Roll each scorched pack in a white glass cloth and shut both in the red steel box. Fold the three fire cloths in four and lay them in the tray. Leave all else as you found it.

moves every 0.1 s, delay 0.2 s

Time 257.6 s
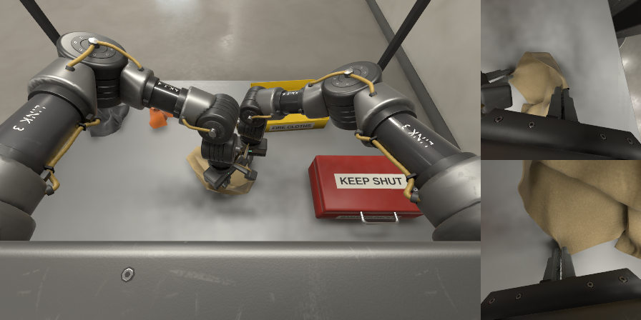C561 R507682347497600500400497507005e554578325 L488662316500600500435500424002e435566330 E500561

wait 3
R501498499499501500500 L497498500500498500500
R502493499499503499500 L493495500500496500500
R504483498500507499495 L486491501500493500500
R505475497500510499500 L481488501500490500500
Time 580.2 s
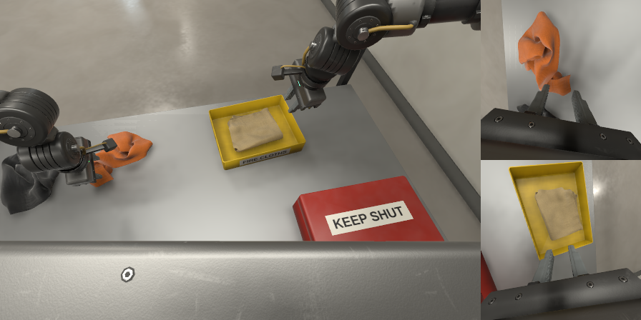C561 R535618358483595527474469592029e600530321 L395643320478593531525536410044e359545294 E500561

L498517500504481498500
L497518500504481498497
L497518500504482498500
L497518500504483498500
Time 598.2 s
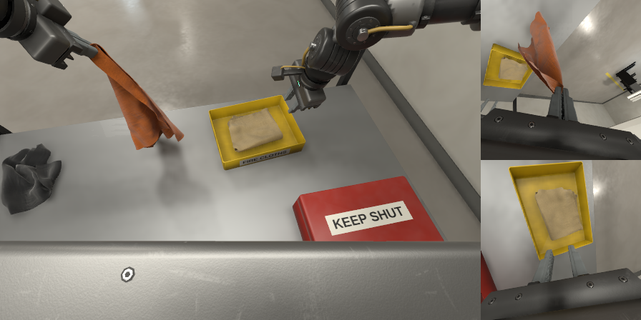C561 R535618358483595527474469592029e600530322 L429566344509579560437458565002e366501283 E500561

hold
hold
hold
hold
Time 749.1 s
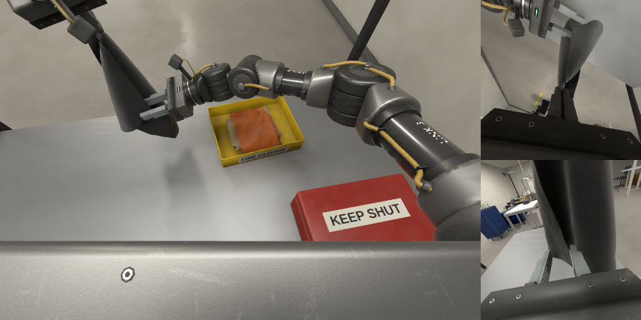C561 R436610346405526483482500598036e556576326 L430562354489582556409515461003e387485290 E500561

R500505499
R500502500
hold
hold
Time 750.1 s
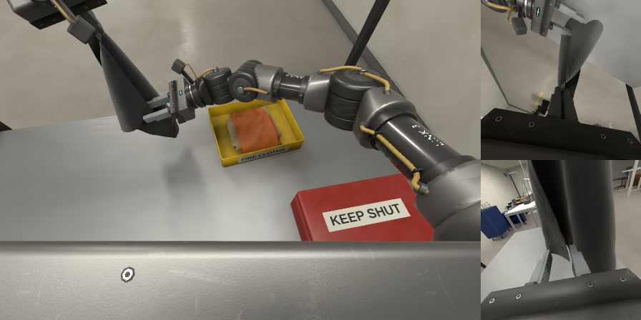C561 R436613347405526481481500598036e555578325 L430562354489582556409515461003e387485290 E500561

hold
R500500502
hold
R500500500
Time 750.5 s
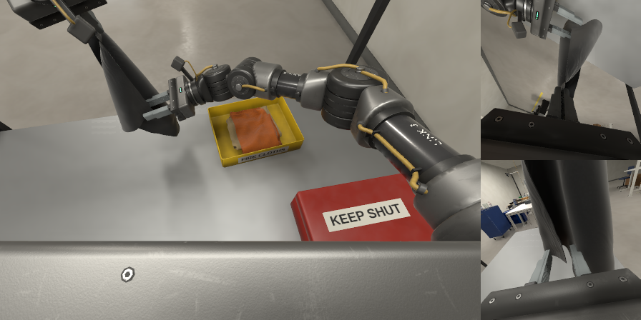C561 R436613348405526480480500598036e554578325 L430562354489582556409515461003e387485290 E500561

hold
hold
hold
hold
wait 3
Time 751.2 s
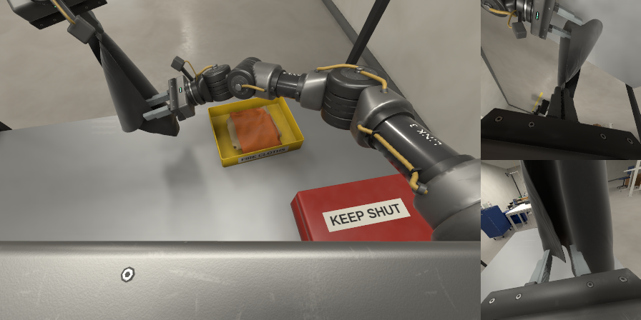C561 R435613348405526481480500598036e553578325 L430562354489582556409515461003e387485290 E500561

hold
R500500500500500500489
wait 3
R500499500500500500489
hold
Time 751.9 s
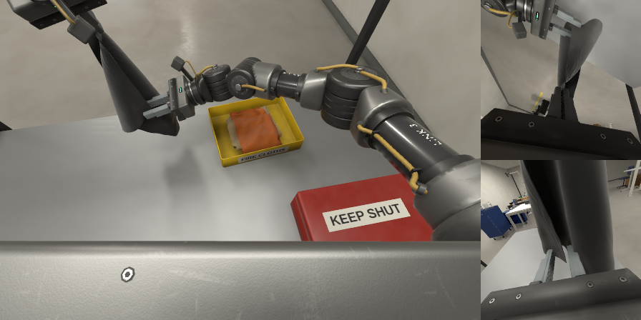C561 R435613348405526481480500598025e553578325 L430562354489582556409515461003e387485290 E500561

hold
hold
hold
hold
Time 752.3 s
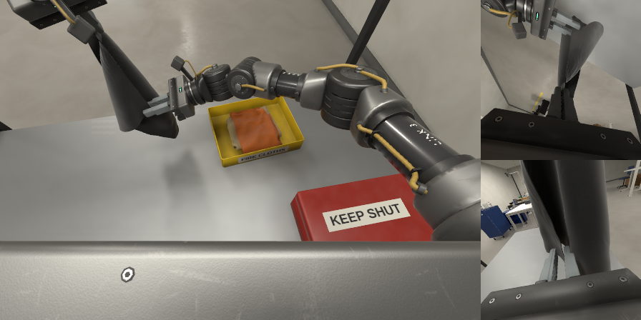C561 R435613349405526481480500598014e553578325 L430562354489582556409515461003e387485290 E500561

hold
hold
hold
hold
hold
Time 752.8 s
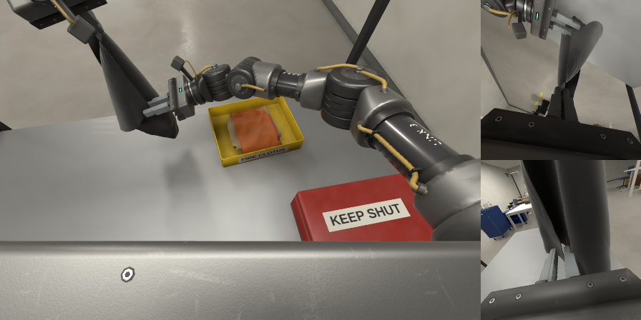C561 R435613348405526481480500598014e553578325 L430562354489582556409515461003e387485290 E500561

hold
hold
hold
hold
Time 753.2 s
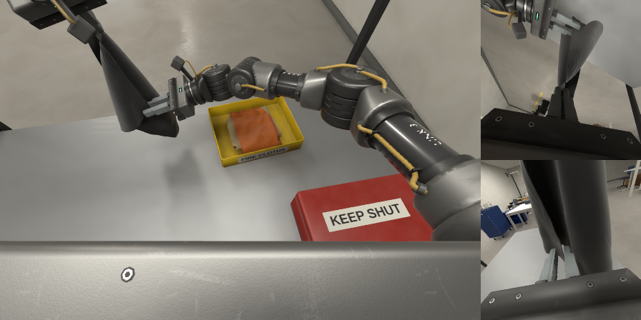C561 R435613348405526481480500598014e553578325 L430562354489582556409515461003e387485290 E500561

hold
hold
hold
hold
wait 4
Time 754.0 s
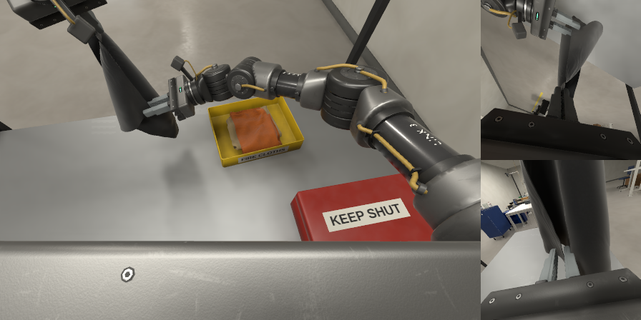C561 R435613349405526481480500598014e553578325 L430562354489582556409515461003e387485290 E500561

hold
hold
hold
hold
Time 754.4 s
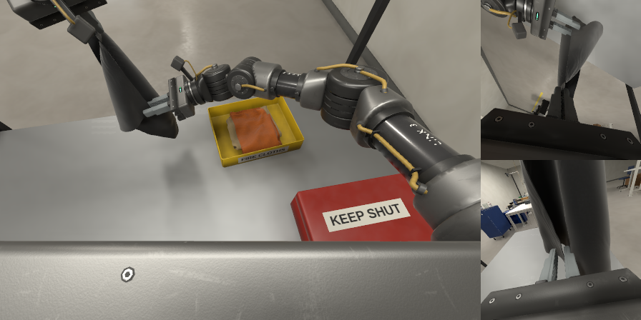C561 R435613349405526481480500598014e553578325 L430562354489582556409515461003e387485290 E500561

hold
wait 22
R501500499500500500493
R501500499500500500493
R500500500500500500493
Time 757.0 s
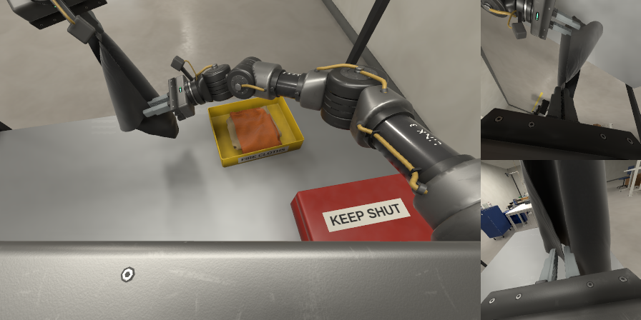C561 R435613348405526481480500598014e553578325 L430562354489582556409515461003e387485290 E500561

hold
R500500500500500500495
hold
hold
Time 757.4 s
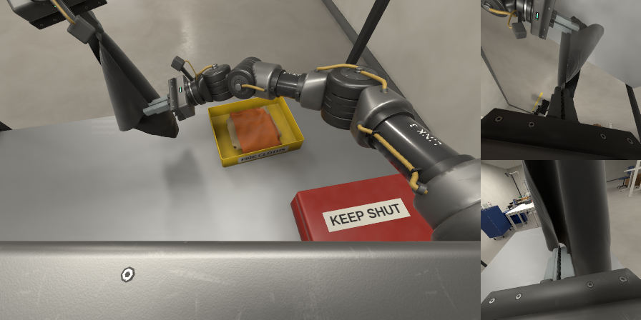C561 R435613348405526480480500598002e553578325 L430562354489582556409515461003e387485290 E500561

hold
hold
hold
hold
hold
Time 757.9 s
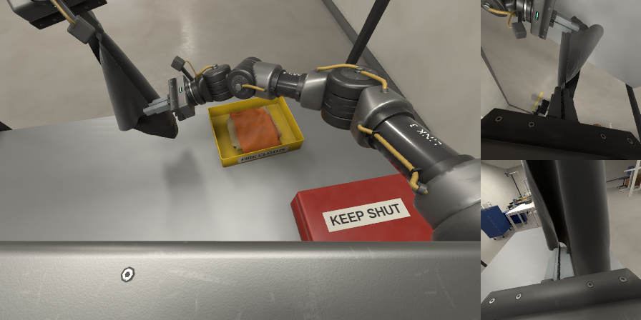C561 R436613348405526481480500598002e553578325 L430562354489582556409515461003e387485290 E500561

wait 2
R502499499501500499500 L499500499500499499500
R504498499502500497500 L498500498501496498500
R508497499504500495500 L496500497501492496500
R512495499505500493500 L495500496501489494500
R515494499506501492500 L494500495501487493500
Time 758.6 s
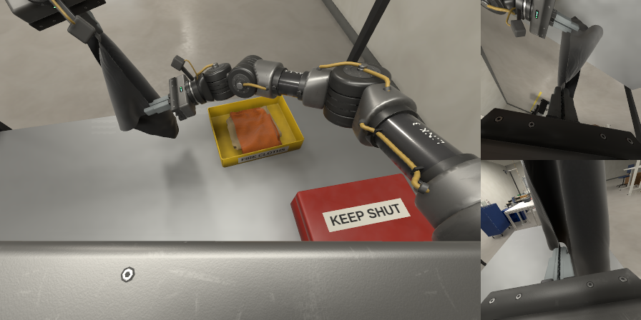C561 R437613348406529481480498598002e555575326 L429562354488582556412517456003e386485289 E500561

R515493500507501492500 L493501494501486493500
R515492500507501491500e514473506 L493501494501486493500
R515491501507501491500e511472506 L493501494501486493500
R514490501507501491500e509473505 L493501494501486492500
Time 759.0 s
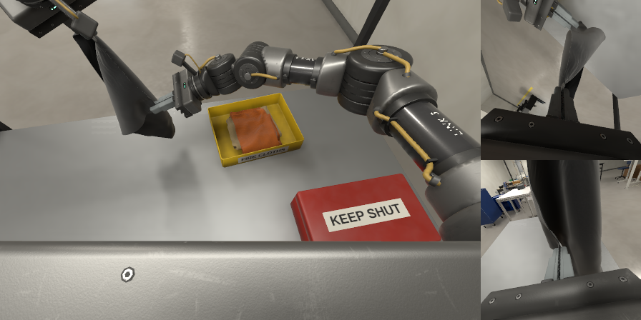C561 R443610348410541486481492598002e561567328 L427562352486582555423526441003e385486288 E500561

R513489501507501492500e508473504 L493502494501486492500
R513489502507500491500e507471502 L493502494501486492500
R513488503508501491500 L493501494501486493500
R514487504508501490500 L493501494501485493500e499498495
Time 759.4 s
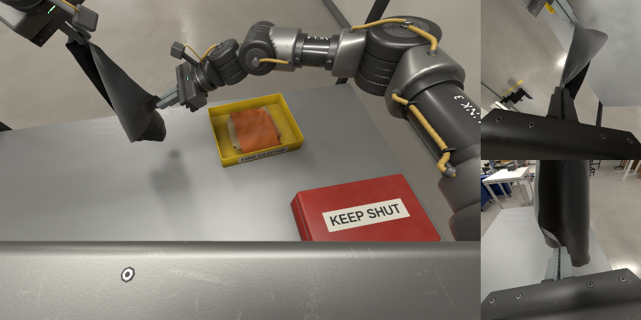C561 R447607348414551491481486597002e564559330 L424563350485583553437534430003e384486288 E500561

R514485505508501490500 L494502494501485493500e499498496
R514484505508501490500 L494502494501486493500e498499497
R513483505508501490500 L494502494501486492500e496501497
R512483506508501490500 L494503494501486492500
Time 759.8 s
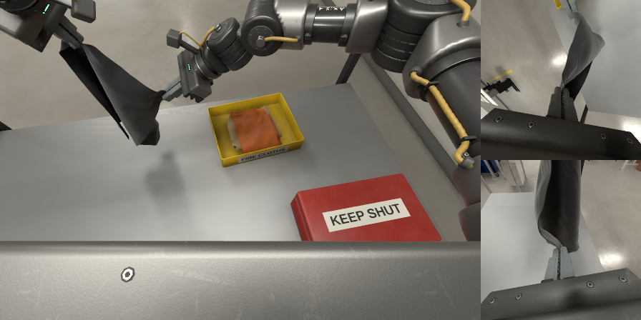C561 R454600350423564499480477595002e566544330 L421563347483584551458541419003e382486286 E500561

R511481506508501489500 L494503494501485492500
R510480506508501489500 L495503494501485493500
R509479505508501490500 L496503494501486493500
R508478505509501490500 L497503494501486493500
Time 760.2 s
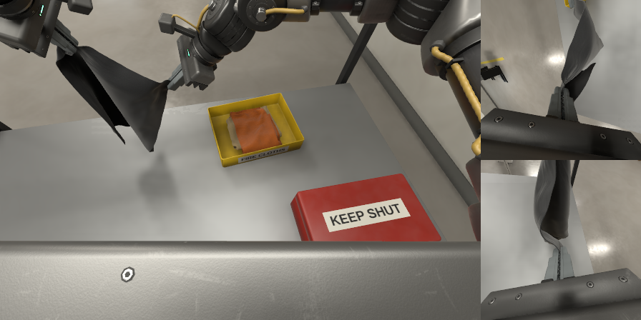C561 R458593353433574507477470593002e564531329 L419565345482585549480545413003e381486285 E500561

R506477506509501489500 L497502494501486492500
R505477506510501488500 L497502494501486492500
R504476506510502488500 L497503495502486492500
R504474506510502488500e478462483 L497503495502486493500
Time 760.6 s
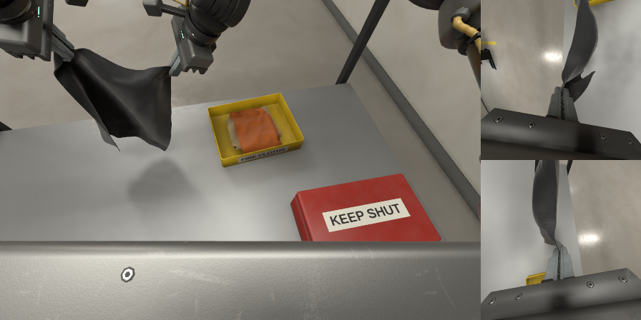C561 R461584355444581518473462589002e558518326 L418566343481587546501547412003e379487284 E500561

R504473507509502488500 L498503495501486493500
R504472507509501489500 L499503495501486493500e500498498
R504474506508501489500 L500503496501487493500
R503479505507501492500 L500502497501490495500
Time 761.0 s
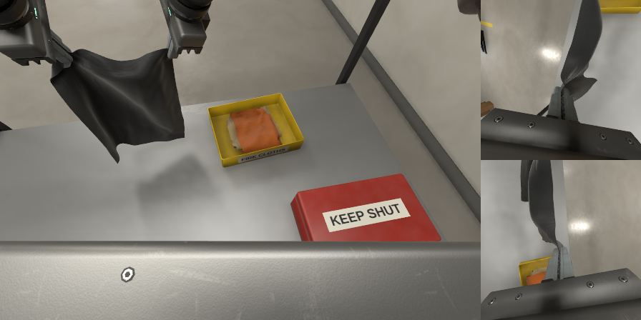C561 R462576357457586528470457585002e552507321 L417567341481587545520548415003e379488284 E500561

R501486503505501494500 L500501498500493496500
R500493502
hold
hold
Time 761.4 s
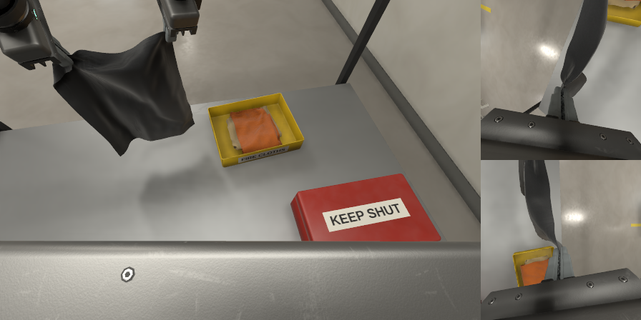C561 R463568359466587536466453581002e544499314 L417568340482588543534547418003e379487284 E500561

R501500500
hold
hold
hold
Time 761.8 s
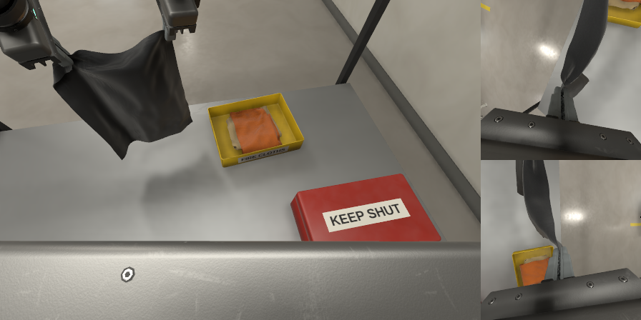C561 R463568359466587536466453581002e544499314 L417568340482588543534547418003e378487284 E500561

hold
hold
hold
hold
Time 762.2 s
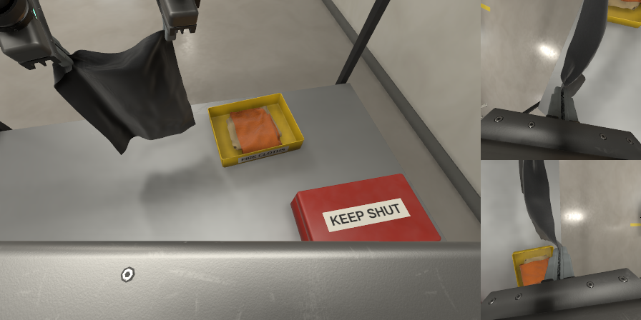C561 R463568359466587536466453581002e545499314 L417568340482588543534547418003e379487284 E500561

hold
hold
hold
hold
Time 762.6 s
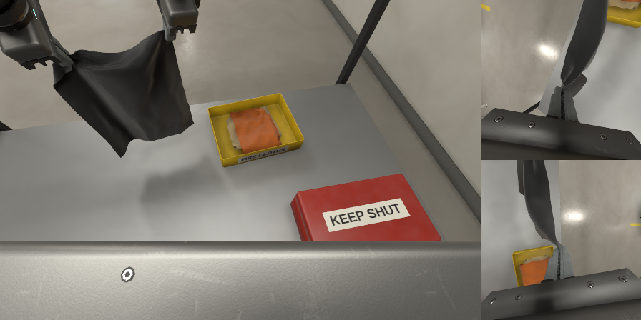C561 R463568359466587536466453581002e544499314 L417568340482588543534547418003e379487284 E500561

hold
hold
hold
hold
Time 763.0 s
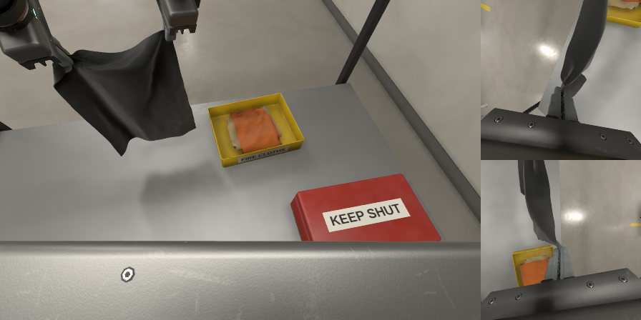C561 R463568359466587536466453581002e544499314 L417568340482588543534547418003e379487284 E500561

hold
hold
hold
hold
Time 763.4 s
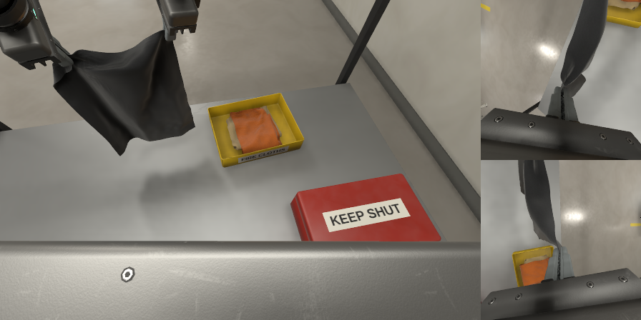C561 R463568359466587536466453581002e545499314 L417568340482588543534547418003e379487284 E500561

hold
hold
hold
hold
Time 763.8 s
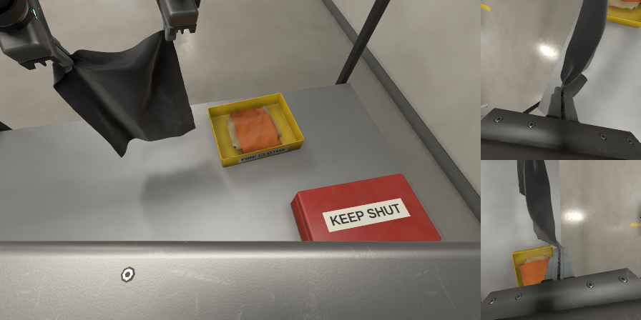C561 R463568359466587536466453581002e545499314 L417568340482588543534547418003e379487284 E500561

hold
hold
hold
hold
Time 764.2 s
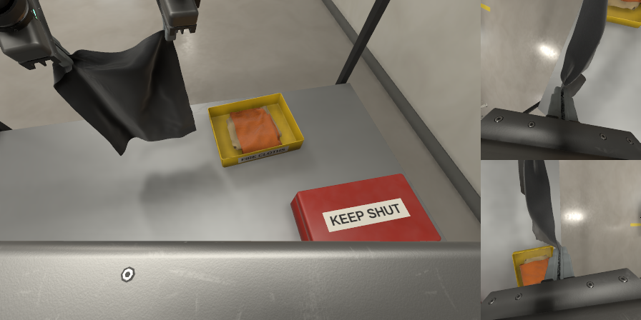C561 R463568359466587536466453581002e544499314 L417568340482588543534547418003e379487284 E500561

hold
hold
hold
hold
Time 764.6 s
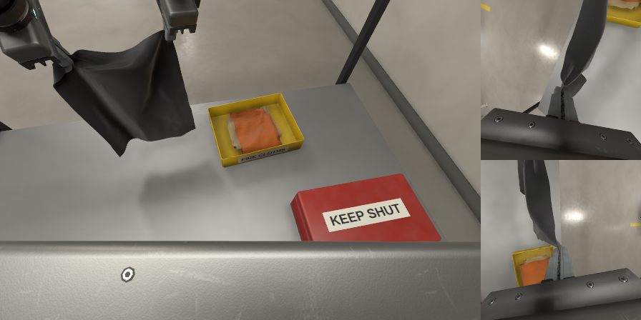C561 R463568359466587536466453581002e545499314 L417568340482588543534547418003e379487284 E500561

hold
hold
hold
hold
hold
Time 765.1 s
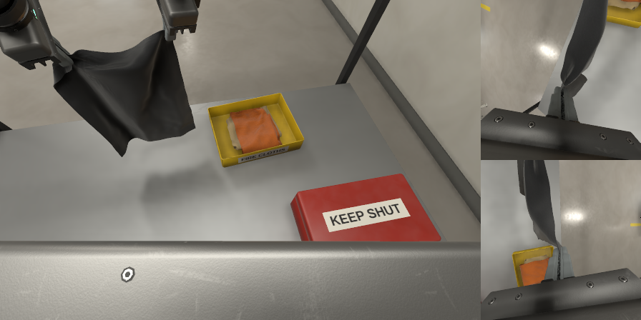C561 R463568359466587536466453581002e545499314 L417568340482588543534547418003e379487284 E500561

hold
hold
hold
hold
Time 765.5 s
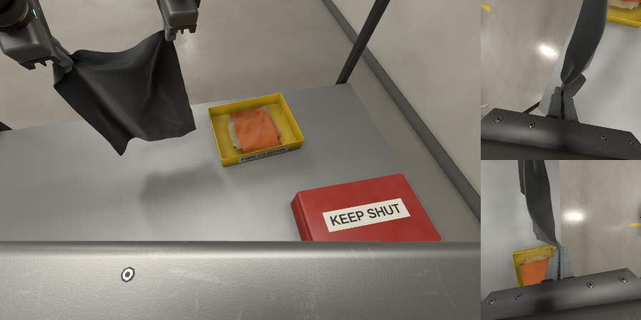C561 R463568359466587536466453581002e545499314 L417568340482588543534547418003e379487284 E500561

hold
Re501507505
Re502512508
L501501499500500499500
R500499500e499506503 L501504499501500497500
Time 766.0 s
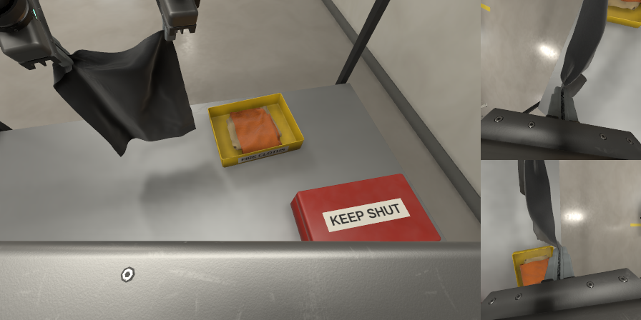C561 R463568359466587536466453581002e545500315 L417568340482588543534547418003e379488284 E500561

R499496499 L502507498501500494500
R497494497501501499500 L502512496502501490500
R496492497 L503516496502502487500
R495492497501501498500 L504519496503502485500
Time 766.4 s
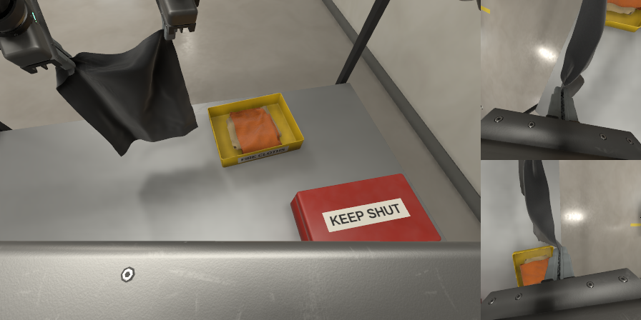C561 R463567359466587536466453581002e544502316 L417570339488589544537545419003e373491282 E500561

R496492497 L504518497503502484500
R497492497 L505518497503502484500
R497491497500501499500 L505517498503502484500
R497491497501501498500 L505516498503502484500
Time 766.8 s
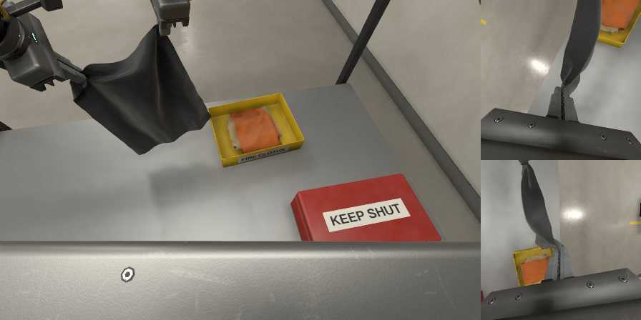C561 R461564358468587537466453581002e542500314 L419578338508587548544540419003e361504278 E500561

R497491497 L505515499503502484500
R496491497501500499500 L506515500503502484500
R496490497500501499500 L508514501503502484500
R497491497500501498500 L511514502503502484500
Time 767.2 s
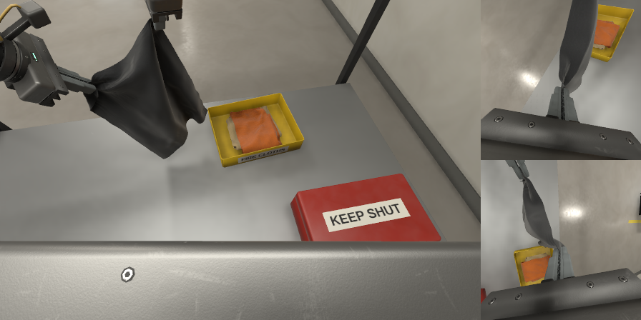C561 R460560357470588538466453581002e539497312 L421584338528582551549533419003e351520271 E500561

R497490497 L514513503503502484500
R496491497501500499500 L515512503503502484500
R496491497501501499500 L515511504503502484500
R497492498501501499500 L516511504503502484500
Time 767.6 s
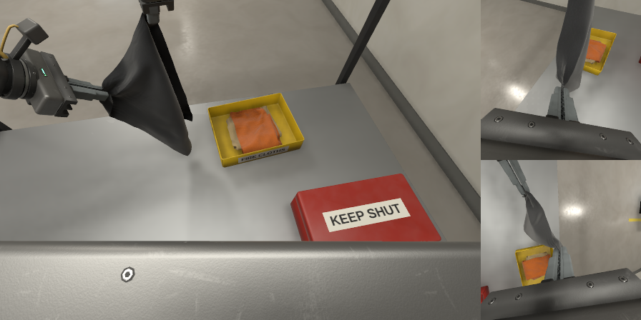C561 R458556356472588539466453582002e535495309 L426589339546572552553525419003e345532265 E500561

R498493498501501499500 L516511504503503484500
R498494498501501499500 L516510505503502484500
R498494498501501498500 L517509506503502484500
R498494498 L518509507503502484500
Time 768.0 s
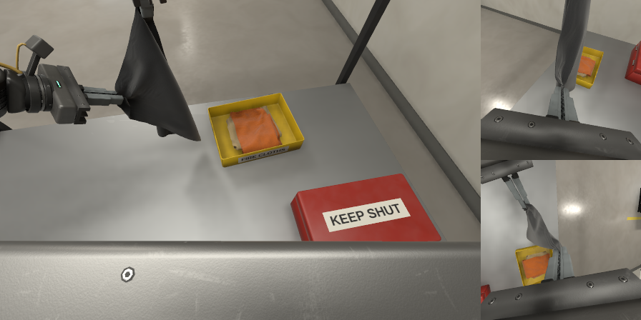C561 R457554355474588540466453581002e533494307 L432594341561558553555517418003e344540263 E500561

R498495498 L519509508503502484500e502518510
R499496499501500499500 L520509509503502484500
R499496499501501498500 L520508510503502484500
R499495499 L520506511503502485500
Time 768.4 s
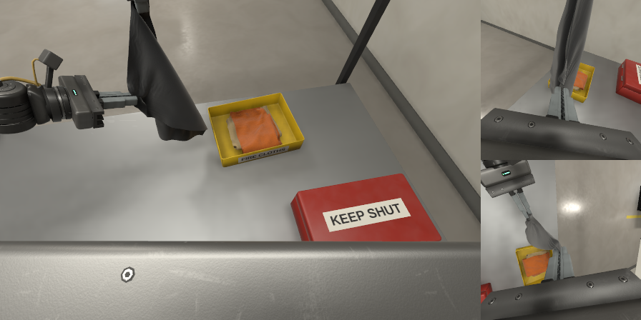C561 R456551354476588541466453581002e530492304 L439596344573542554556508417003e344546267 E500561

L517506510503502487500
R500498499e498501504 L514504507502501491500
Re498502504 L509502504501501494500
R500499500500500500500 L504501502
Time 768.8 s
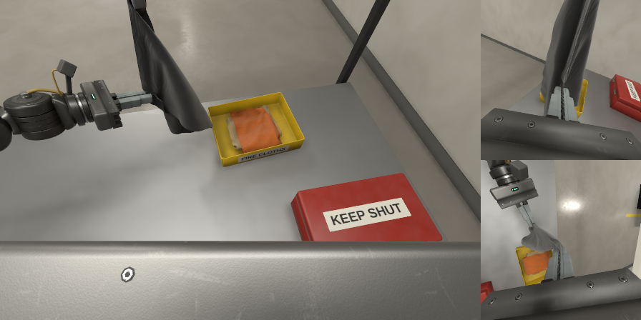C561 R456550354478588542466453581002e528492303 L445599347580527553555502416003e347550273 E500561

hold
R500499499 L500500499
hold
hold
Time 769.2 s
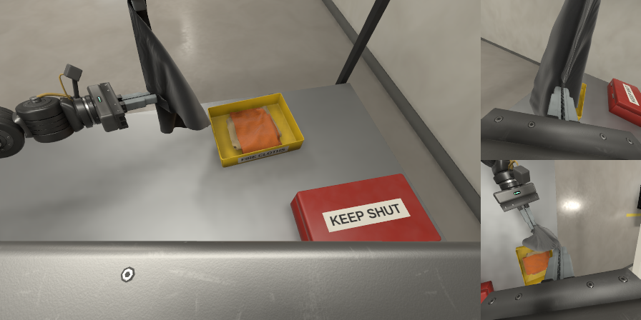C561 R455551354478588542466453581002e528493304 L447600348582524553554500416003e348552276 E500561

hold
hold
hold
hold
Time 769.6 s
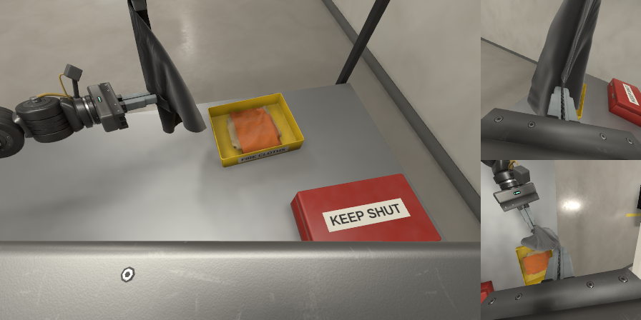C561 R455550354478588542466453581002e528493304 L447600348582524553554500416003e348552276 E500561

hold
hold
hold
hold
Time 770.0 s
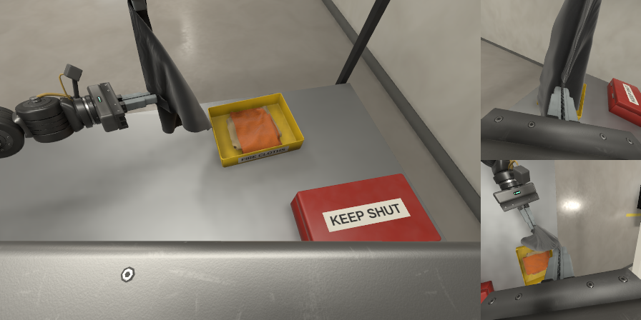C561 R456550354478588542466453581002e528493304 L447600348582524553554500416003e348552276 E500561

hold
hold
hold
hold
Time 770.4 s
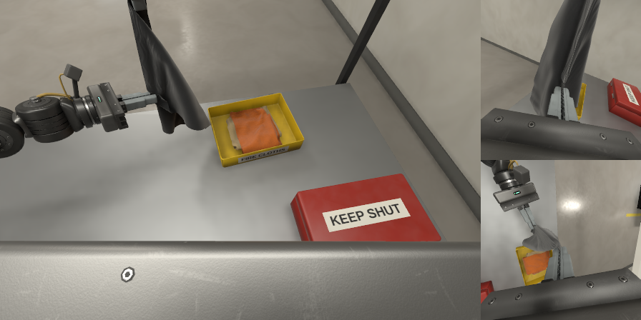C561 R455550354478588542466453581002e528493304 L447600348582524553554500416003e348552276 E500561

hold
hold
hold
hold
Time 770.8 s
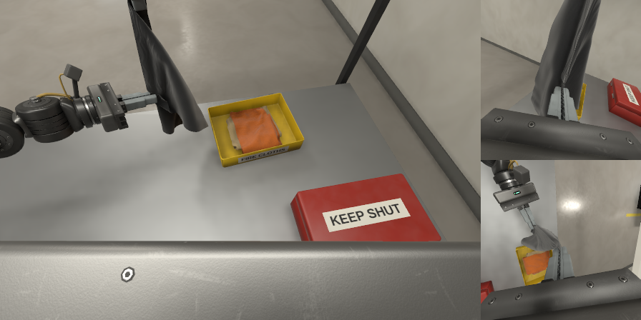C561 R455550354478588542466453581002e528493304 L447600348582524553554500416003e348552276 E500561

hold
hold
hold
hold
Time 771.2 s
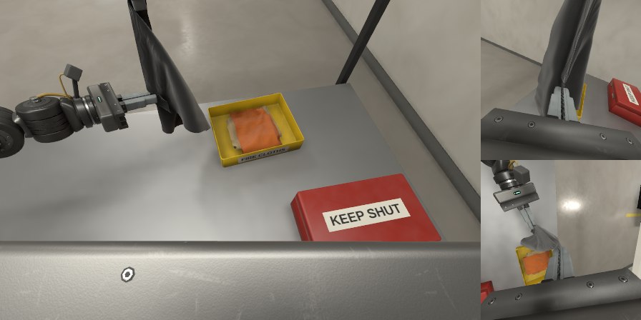C561 R455550354478588542466453581002e528493304 L447600348582524553554500416003e348552276 E500561

hold
hold
hold
hold
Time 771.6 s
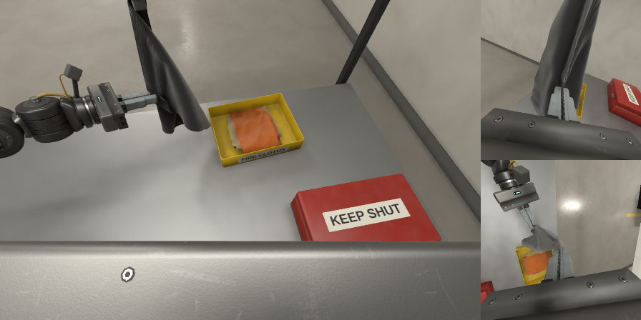C561 R455550354478588542466453581002e528493304 L447600348582524553554500416003e348552276 E500561

hold
hold
hold
hold
hold
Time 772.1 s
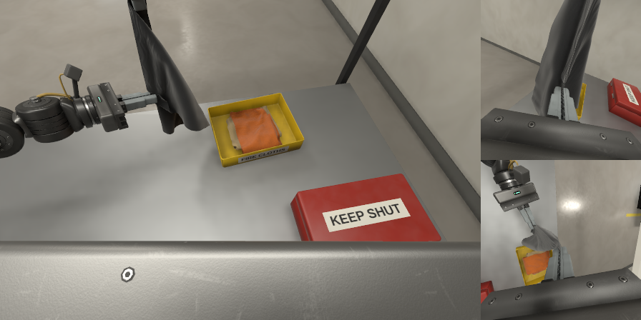C561 R455550354478588542466453581002e528493304 L447600348582524553554500416003e348552276 E500561

hold
hold
hold
hold
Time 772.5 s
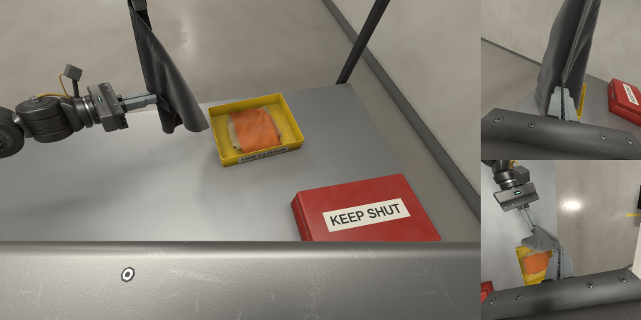C561 R455550354478588542466453581002e528493304 L447600348582524553554500416003e348552276 E500561

hold
hold
hold
hold
hold
